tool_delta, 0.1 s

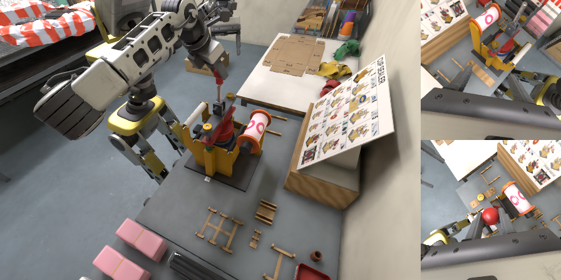R 12 313 553, 40 86 32, 63 0 -77, 34. L 49 363 784, 6 79 -62, -100 0 -9, 79. Base. Camera 749, -3 74 67, 100 5 0

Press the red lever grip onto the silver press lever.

R502494504503502495490 L500500500
